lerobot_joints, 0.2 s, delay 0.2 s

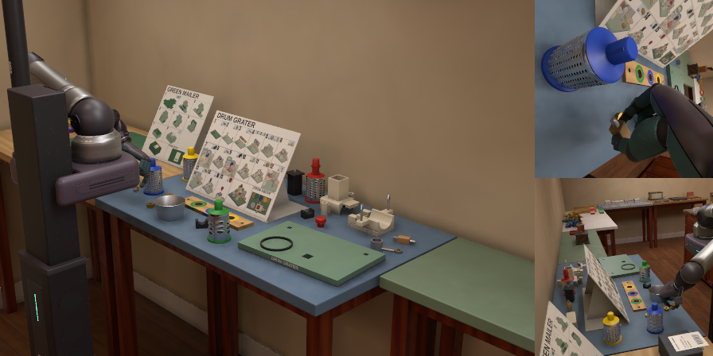R joints -91 74 -53 95 25 59 69, 352 249 948, -35 -27 -90, 72 -69 -8, 8, tips 15 31 124, 16 62 126, 7 45 65, -10 41 58, -22 41 53. Torso joints 849. Base. Camera -938 -1719 1759, 66 68 -32, 72 -69 0
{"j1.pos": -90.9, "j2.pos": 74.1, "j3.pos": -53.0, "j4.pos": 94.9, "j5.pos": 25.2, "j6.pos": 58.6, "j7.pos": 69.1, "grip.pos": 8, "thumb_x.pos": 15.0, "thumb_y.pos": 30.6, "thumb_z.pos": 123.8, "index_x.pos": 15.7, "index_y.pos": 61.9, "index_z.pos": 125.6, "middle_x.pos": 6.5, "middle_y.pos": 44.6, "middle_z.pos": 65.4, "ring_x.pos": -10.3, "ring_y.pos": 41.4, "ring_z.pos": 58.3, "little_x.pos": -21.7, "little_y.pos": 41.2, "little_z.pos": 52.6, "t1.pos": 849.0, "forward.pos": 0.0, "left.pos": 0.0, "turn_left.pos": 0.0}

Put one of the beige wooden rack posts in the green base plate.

{"j1.pos": -91.3, "j2.pos": 66.8, "j3.pos": -59.5, "j4.pos": 116.8, "j5.pos": 29.0, "j6.pos": 35.9, "j7.pos": 68.7, "grip.pos": 0, "thumb_x.pos": 15.7, "thumb_y.pos": 36.2, "thumb_z.pos": 122.4, "index_x.pos": 16.4, "index_y.pos": 56.4, "index_z.pos": 123.3, "middle_x.pos": 6.5, "middle_y.pos": 44.6, "middle_z.pos": 65.2, "ring_x.pos": -10.3, "ring_y.pos": 42.4, "ring_z.pos": 57.3, "little_x.pos": -20.8, "little_y.pos": 40.4, "little_z.pos": 53.2, "t1.pos": 849.0, "forward.pos": 0.1, "left.pos": 0.0, "turn_left.pos": 0.0}
